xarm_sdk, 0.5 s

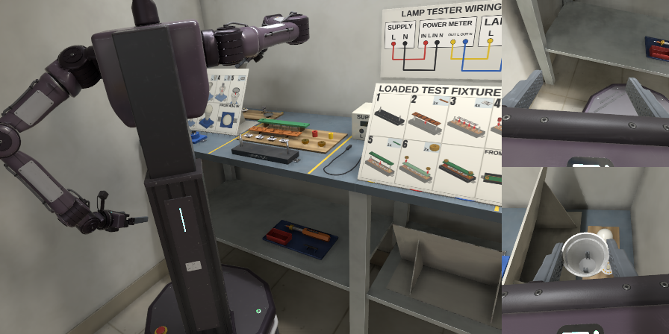R 669 -320 1065, 49 66 -57, 80 -60 0, 54. L 130 221 652, 71 -52 -47, -58 -81 0, 110. Base. Camera -1101 -133 1347, 90 -9 -42, -15 -98 -12
right.set_servo_cartesian([669.0, -319.6, 1064.7, -179.9, -55.1, 53.1])
right.set_gripper_position(419)
left.set_servo_cartesian([130.0, 220.7, 651.6, 179.7, -61.8, -35.5])
left.set_gripper_position(850)
base.move(0.0, 0.0, 0.0)

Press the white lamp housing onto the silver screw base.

right.set_servo_cartesian([611.9, -249.8, 1143.3, -179.9, -55.0, 53.6])
right.set_gripper_position(318)
left.set_servo_cartesian([129.7, 220.9, 651.6, 179.8, -61.9, -35.6])
